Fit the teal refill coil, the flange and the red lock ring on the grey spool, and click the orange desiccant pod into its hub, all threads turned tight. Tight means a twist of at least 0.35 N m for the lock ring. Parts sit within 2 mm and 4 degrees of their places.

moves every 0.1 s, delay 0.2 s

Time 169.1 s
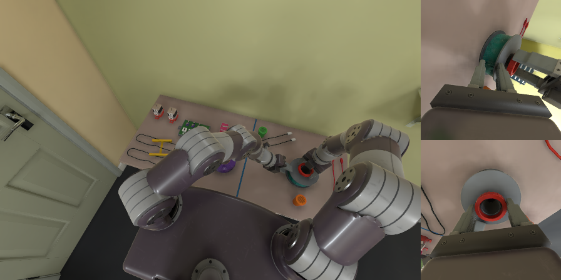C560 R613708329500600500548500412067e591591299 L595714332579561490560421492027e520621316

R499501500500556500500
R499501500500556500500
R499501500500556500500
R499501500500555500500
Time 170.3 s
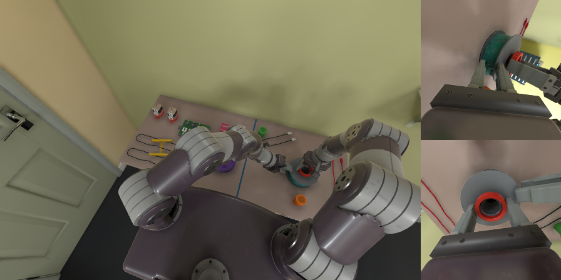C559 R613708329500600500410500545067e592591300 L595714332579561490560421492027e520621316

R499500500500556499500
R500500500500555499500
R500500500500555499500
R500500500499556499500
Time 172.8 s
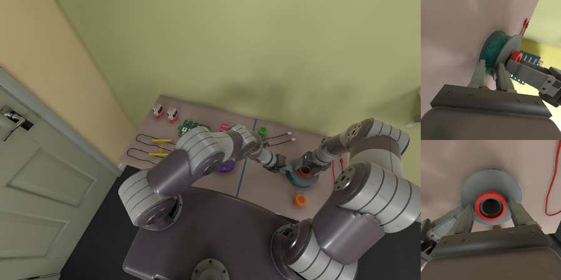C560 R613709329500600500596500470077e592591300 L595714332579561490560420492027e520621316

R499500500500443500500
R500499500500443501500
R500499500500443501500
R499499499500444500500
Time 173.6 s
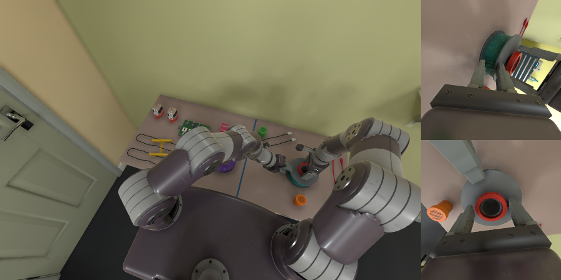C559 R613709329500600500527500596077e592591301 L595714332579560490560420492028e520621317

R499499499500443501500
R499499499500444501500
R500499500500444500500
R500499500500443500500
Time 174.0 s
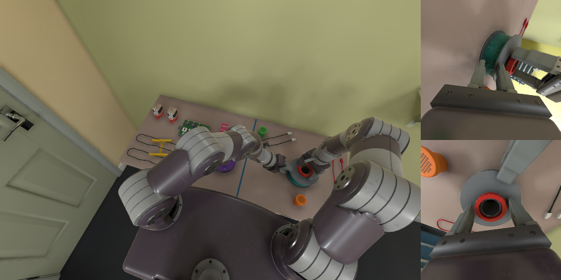C559 R613709329500600500448500585077e592591301 L595714332579560490560420492028e520621317

R499499500500443500500
R499500500500444500500
R499499500500443500500
R500499500500443500500
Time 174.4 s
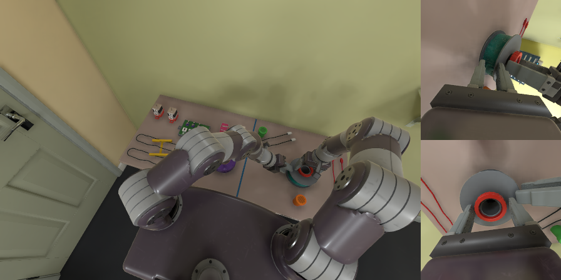C559 R613709329500600500402500520077e592591301 L595714332579560490560420492028e520621317

R500499500500443500500
R500499500500444500500
R499499500500444500500
R499500499500444500500
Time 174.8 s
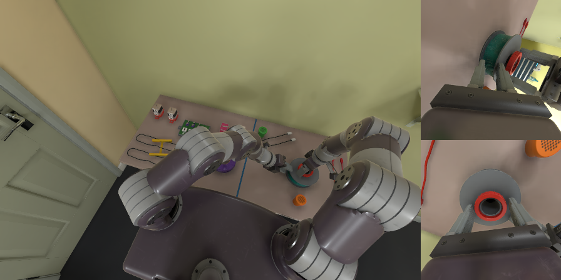C559 R613709329500600500413500450077e592591301 L595714332579560490560420492028e520621317

R499500499500443500500
R500499499500443501500
R499499500500443501500
R499499500500443500500
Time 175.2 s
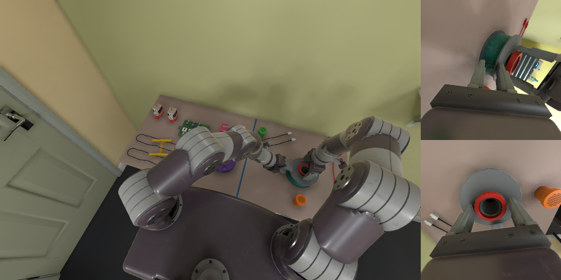C559 R613709329500600500488500401077e592591301 L595714332579560490560420492028e520621317

R499499500500447500500
R500499500500467500500
R500500500500488500500
hold
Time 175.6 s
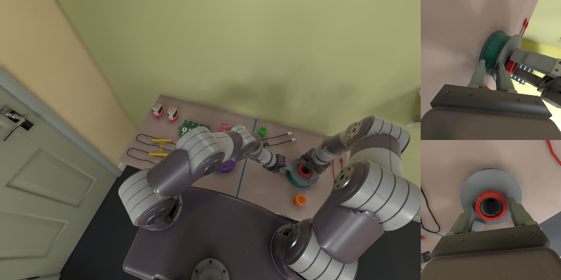C559 R613709329500600500560500420077e593591302 L595714332579560490560420492028e520621317

hold
R499499499
hold
R499499500500500500477
hold
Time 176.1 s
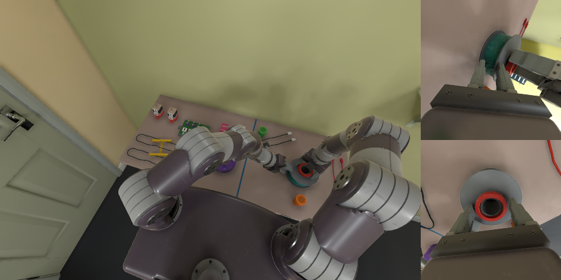C559 R613709330500600500564500423077e593591302 L595714332579560490560420492028e520621317

hold
hold
R499500500500512500500
R499500500500534500500
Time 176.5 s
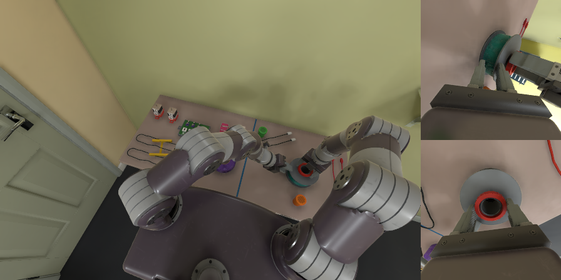C559 R613709329500600500564500423066e592591302 L595714332579560490560420492027e520621317

R499500499500550500500
R499500499500556500500
R499500499500556499500
R499500499500557499500
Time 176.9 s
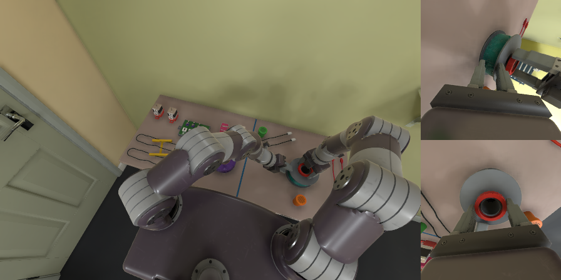C559 R613709329500600500527500404066e593591302 L595714332579560490560420492028e520621317

R499500499500557499500
R499500499500556500500
R499500499499557500500
R499500499499557499500
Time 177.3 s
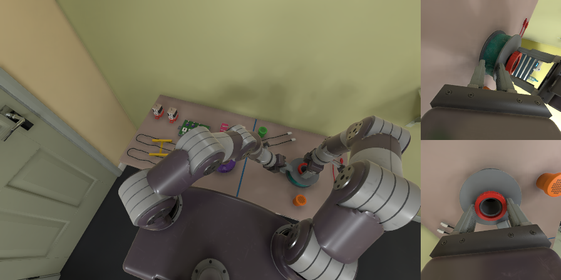C560 R613709329500600500448500415066e593591301 L595714332579560490560420492028e520621316

R499500499499556499500
R499500499499556500500
R499500499499557500500
R498500499499556500500
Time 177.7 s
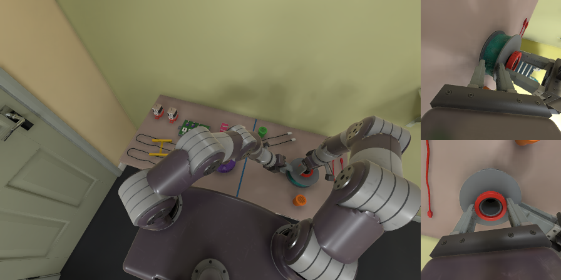C560 R613709330500600500402500480066e593591302 L595714332579560490560420492028e520621316

R498500499499556500500
R498500499499557500500
R498500499499557500500
R498500499499557500500
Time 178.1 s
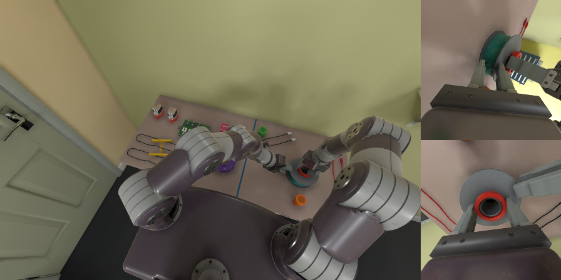C559 R613709330500600501419499558066e593591302 L595714332579560490560420492027e520621317

R498500499499556500500
R498500499499557500500
R498501499499557500500
R498501500499557500500
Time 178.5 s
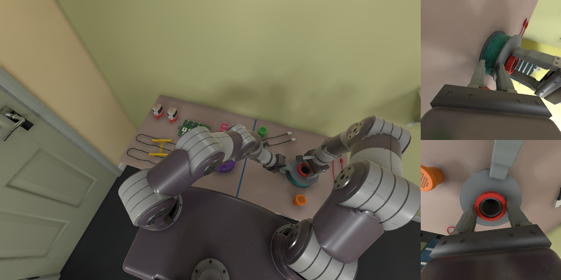C559 R613709330500600501487499599066e593591302 L595714332579560490560420492027e520621317

R498501500499556500500
R498501500499557500500
R498501500499557501500
R498501500499557501500
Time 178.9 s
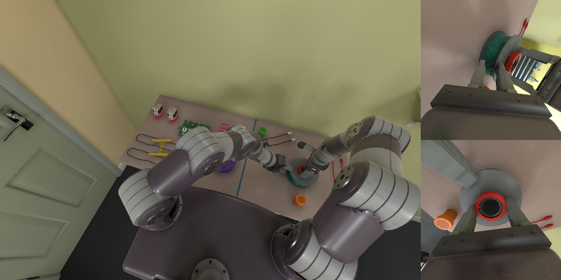C559 R613709330501600501564499577066e593591302 L595714332579560490560420492027e520621317

R498501500499556500500
R498501500500556501500
R498501500500545501500
R499500500500523501500
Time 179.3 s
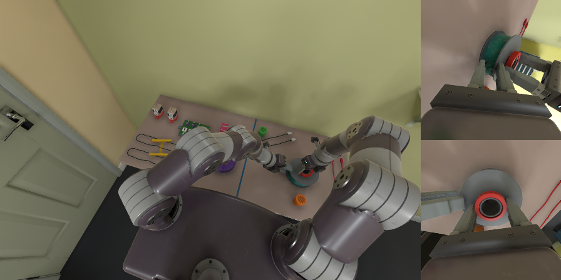C559 R613710329501600501599499515066e593591302 L595714332579560490560420492027e520621317

Re494508493
Re494508493
hold
hold
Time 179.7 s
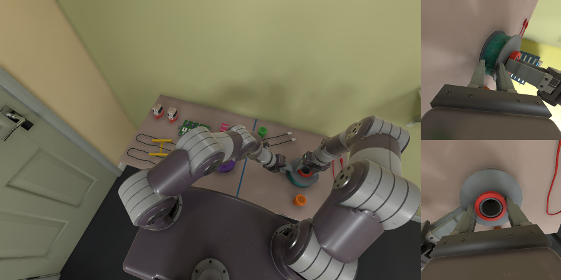C559 R613710329501600500594499465066e593592302 L595714332579560490560420492028e520621317

R499500500500499501511
hold
hold
R499499500500500500500
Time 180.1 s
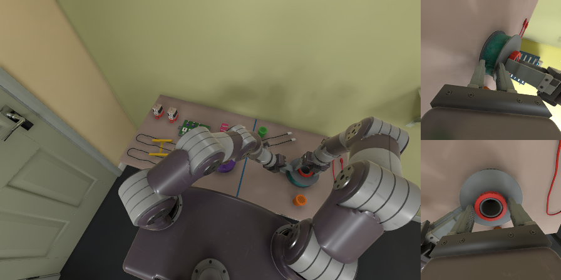C559 R613710329500600500594500465077e593592302 L595714332579560490560420492028e520621317

R499499500500488500500 L498505498
R499499500500466500500 L499506498
R499500500500450500500
R500500500500444500500
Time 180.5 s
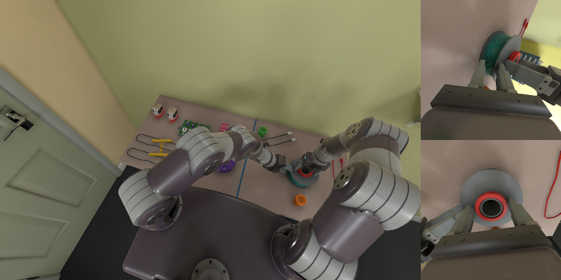C559 R613710329500600500597500477077e593592302 L595715332579560490560420492028e520621317

R500500499500444501500
R500499499500443501500
R500499500500443500500
R500499500501444500500
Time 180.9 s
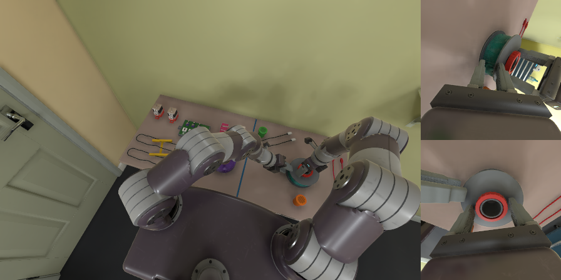C559 R613710329500600500584500555077e593592302 L596715332579560490559420492028e520622316

R500499500500443501500
R500499500500444501500
R499500500500444500500
R499500499500443500500
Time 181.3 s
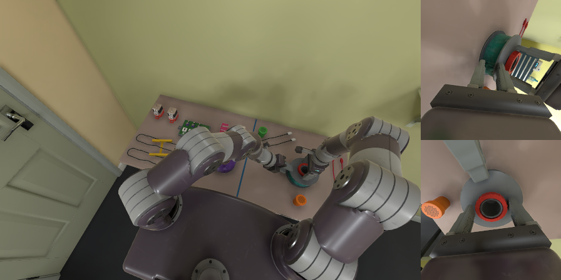C559 R613710329500600500517500599077e593592302 L596715332579560490559420492028e520622317

R500499500500443500500
R500499500500443501500
R500500499500443501500
R500500499500444500500
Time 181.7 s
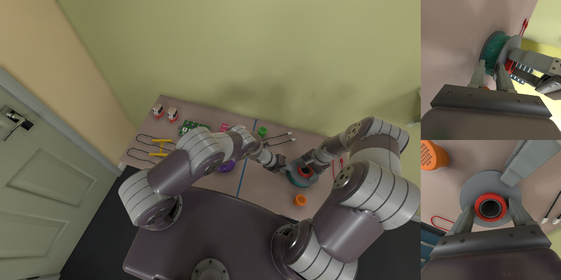C559 R613710330500600500439500579077e593592302 L596715332579560490559420492028e520622317

R500500500501444500500
R499499500500444500500
R500499500500443500500
R500499500500443500500
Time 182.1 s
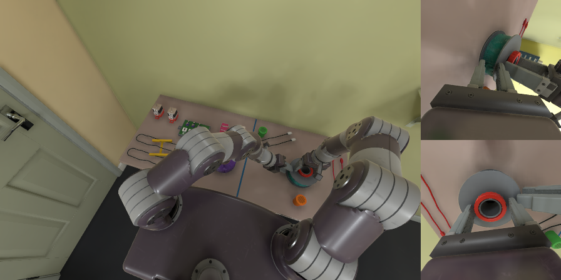C559 R613710329500600500402500520077e593592302 L596715332579560490559420492028e520622317

R500500499500444500500
R499500499500444500500
R499499500500444500500
R500499500500443501500
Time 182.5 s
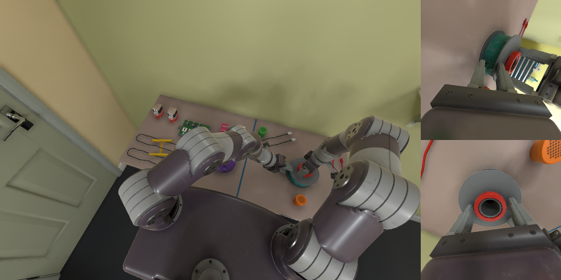C559 R613710329500600500425500434077e593592302 L596715332579560490559420492028e520622317

R500499500500443501500
R500500500501444500500
R500500500501444500500
R500500499500443500500
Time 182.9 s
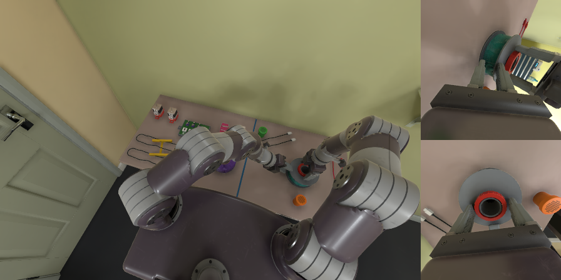C559 R613710329500600500498500400077e593592302 L596715332579560490559420492028e520622317

R500499499500455500500
R499499500500478500500
R500499500500494500500
hold
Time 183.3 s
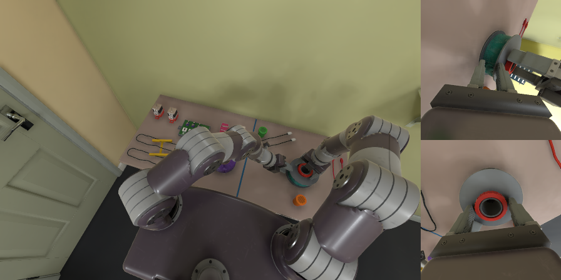C559 R613710329500600500563500422077e593592302 L596715332579560490559420492028e520622317

hold
R499500499500501500477
hold
R499500500500500500500
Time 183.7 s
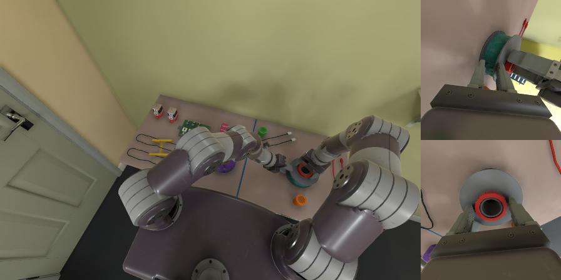C559 R613710329500600500564500423077e593592302 L596715332579560490559420492028e520622317

hold
R499500500500512500500
R499500500500534500500
R499500500500551500500
R500500499500556500500
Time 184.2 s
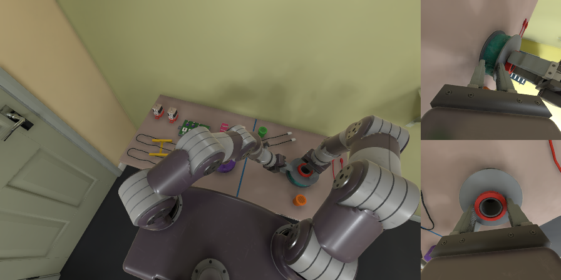C559 R613710329500600500559500419067e593592302 L595715332579560490559420492028e520622317

R500500499500557500500
R500500499500557500500
R499500499499557500500 L498506498
R499500499499556500500
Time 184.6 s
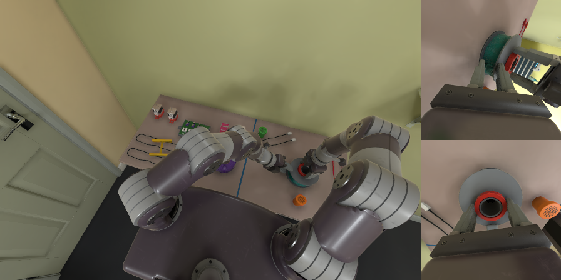C560 R613710329500600500487500401067e594592302 L596715332579560490559420492028e520622316

R499500499499556499500
R499500498499556500500
R499500498499557500500
R498501498500557500500
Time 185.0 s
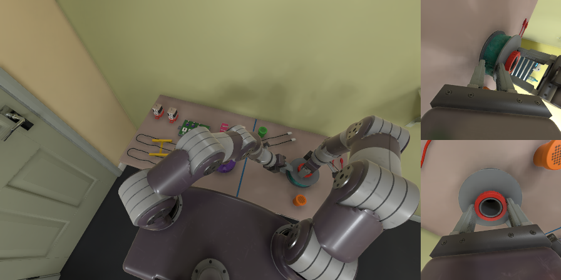C560 R613710330500600500425500434067e593592302 L595715332579560490559420492028e520622316

R498501499500556500500
R498501499499557500500
R497501499499557500500
R497501499499557500500
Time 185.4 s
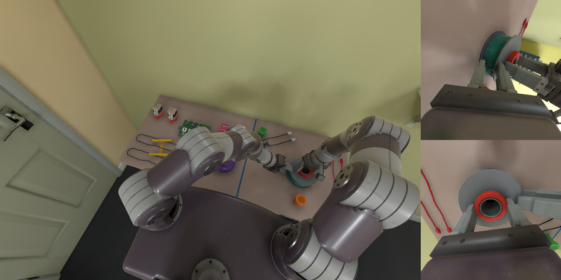C559 R613710330500600501402500521067e594592302 L595715332579560490559420492028e520622317

R497501499499556500500
R497501499499557500500
R497501499499557500500
R497501499499556500500
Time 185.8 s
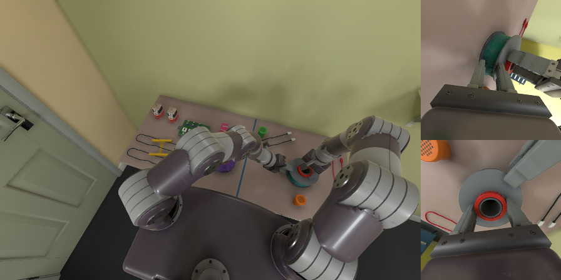C559 R613710330500600501449499586067e593592303 L595715332579560490559420492028e519622317

R496501500499556500500
R496501500499556501500
R497501500500556501500
R497501500500557501500
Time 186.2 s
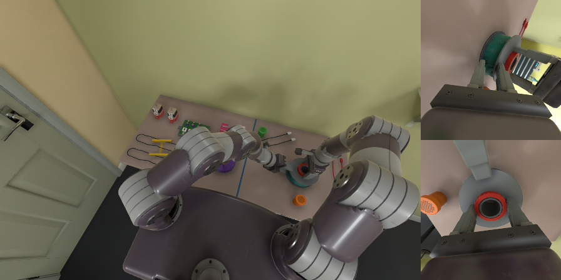C559 R613710330501600501519499598067e593592303 L595715332579560490559420492028e520622317

R497501500500557501500
R497501501500556501500
R498501501500557500500
R498501501500557500500
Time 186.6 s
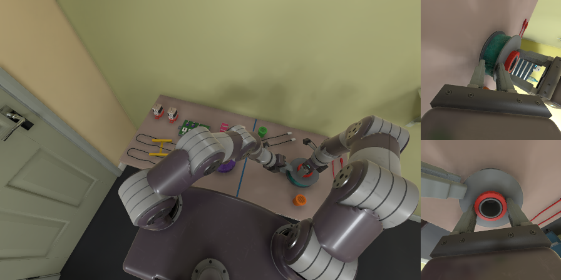C559 R613711329501600500589499545067e594592303 L595715333579560490559420492028e520622317

R498501501500544500500
R498501501500523500500
hold
hold
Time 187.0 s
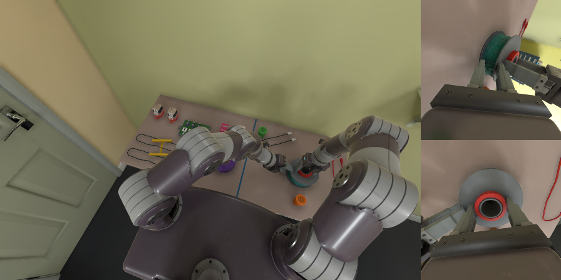C559 R613711329501600500595500470067e594592303 L596715333579560490559420492028e520622317

hold
R499499500500500500500
hold
hold
hold
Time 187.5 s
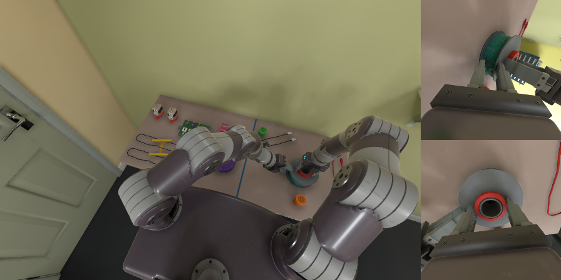C559 R613711329501600500593500464067e594592303 L595714332579560490559420492028e520622317

R499499500500500500500
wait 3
R499499500500499500510
hold
hold
R500499500
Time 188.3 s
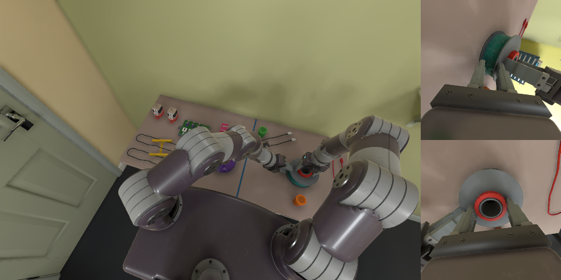C559 R613711329500600500593500464074e594592303 L595715332579560490559420492028e520622317

R500499500500495500500
R500500500500475500500
R500501501500456501500
R500500501500448501500
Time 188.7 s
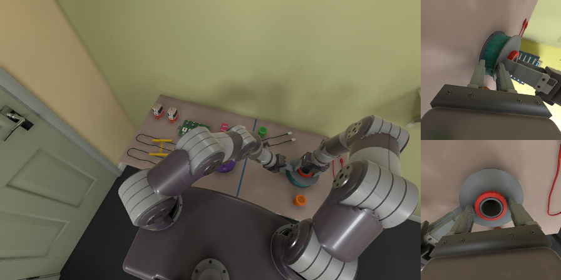C559 R613711329500600500594500467077e594592303 L596715332579560490559420492028e520622317

R499500500500447500500
R499500499501447500500
R499499499501447501500
R500499500500446500500
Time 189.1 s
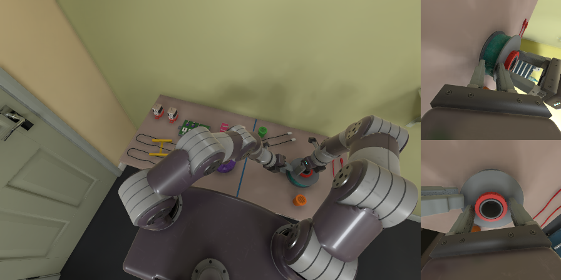C560 R613711329500600500597500525077e594592303 L595715332579560490559420492028e520622317

R500499500500446500500
R500500500500447500500
R500500500500447500500
R499500500500446500500
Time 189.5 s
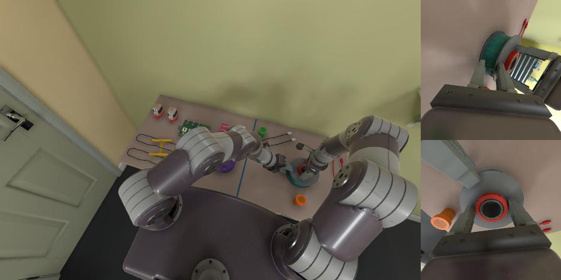C559 R613711329500600500542500591077e594592303 L596715332579560490559420492028e520622317

R499499500500452501500
R500499499500471501500
R500500499500489500500
hold
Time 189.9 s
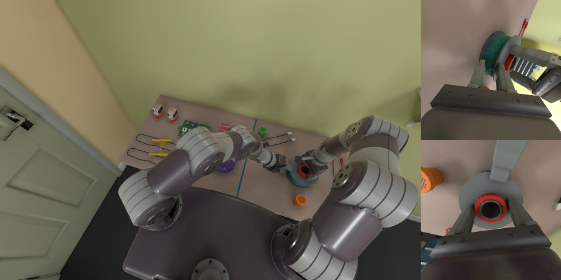C559 R613711330500600500469500595077e594592303 L596715332579560490559420492028e520622317

hold
R500499500500501500500
R500499500500501500477
hold
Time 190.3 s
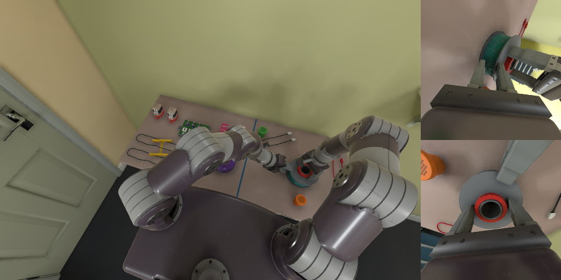C559 R613711329500600500460500592077e594592303 L596715332579560490559420492028e520622317

hold
hold
hold
hold
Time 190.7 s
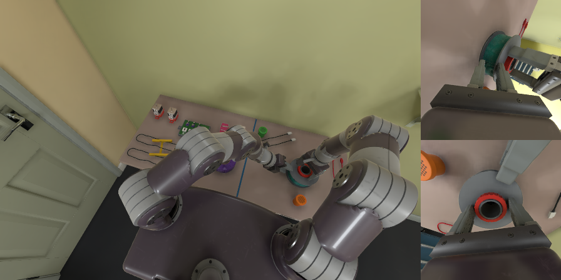C559 R613711329500600500460500592077e594592303 L596715332579560490559420492028e520622317

hold
R499499500500514500500
R499499500500537500500
R499499500500552500500
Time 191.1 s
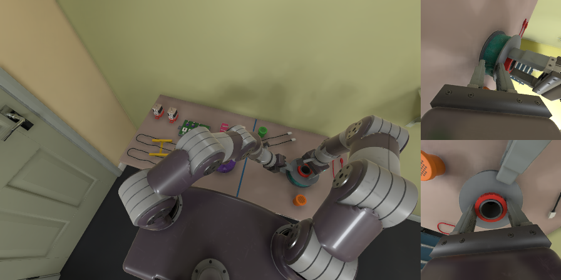C559 R613711329500600500462500593067e594592303 L596715332579560490559420492028e520622317

R499499499500557500500
R499499499500558500500
R499499499499558500500
R499499499499553500500
